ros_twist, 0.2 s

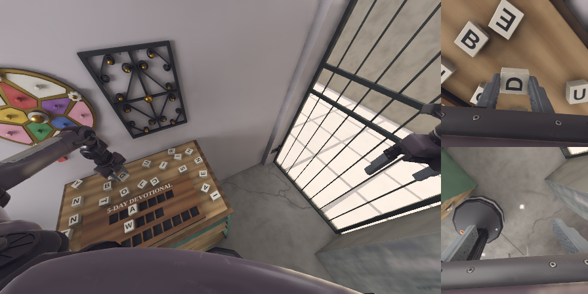R 403 -417 380, 0 0 -100, 0 -100 0, 110. L 417 561 69, 1 0 -100, 96 -28 1, 39. Base. Camera 132 13 725, 64 10 -77, 16 -99 0

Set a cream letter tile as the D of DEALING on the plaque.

right_twist: {linear: {x: 0.000, y: 0.000, z: 0.000}, angular: {x: 0.00, y: 0.00, z: 0.00}}
right_gripper: {position: 0.110}
left_twist: {linear: {x: -0.131, y: -0.042, z: 0.086}, angular: {x: 0.01, y: 0.00, z: -1.73}}
left_gripper: {position: 0.029}
cmd_vel: {linear: {x: 0.000, y: 0.000}, angular: {z: 0.00}}
